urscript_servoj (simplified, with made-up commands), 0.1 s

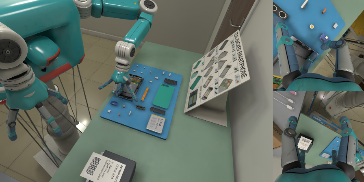R joints 88 54 -62 121 103 -97 -3, 355 -150 224, 0 0 -100, 0 100 0, 126, tips 0 -73 123, 72 0 123, 0 72 123, -72 0 123. L joints 59 67 -76 132 -111 55 4, 340 170 34, 10 -38 -92, 23 -89 39, 17, tips 0 17 111, 94 0 111, 0 -14 109, -94 0 110. Torso joints 465. Camera 692 -221 592, -38 60 -70, 81 59 6
right: servoj([1.5308, 0.9359, -1.0762, 2.1118, 1.7963, -1.6876, -0.0505])
right: rq_move(0)
right: set_thumb([0.000, -0.073, 0.123])
right: set_index([0.072, 0.000, 0.123])
right: set_middle([0.000, 0.072, 0.123])
right: set_ring([-0.072, 0.000, 0.123])
left: servoj([1.0305, 1.1616, -1.3257, 2.3000, -1.9403, 0.9649, 0.0749])
left: rq_move(220)
left: set_thumb([0.000, 0.017, 0.111])
left: set_index([0.094, 0.000, 0.111])
left: set_middle([0.000, -0.014, 0.109])
left: set_ring([-0.094, 0.000, 0.110])
set_torso([0.465])

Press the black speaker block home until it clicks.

right: servoj([1.5304, 0.9352, -1.0764, 2.1071, 1.7964, -1.6885, -0.0547])
left: servoj([1.0122, 1.1496, -1.3342, 2.2847, -1.9620, 0.9493, 0.0703])
left: rq_move(213)
left: set_index([0.097, 0.000, 0.108])
left: set_middle([0.000, -0.017, 0.112])
left: set_ring([-0.096, 0.000, 0.109])
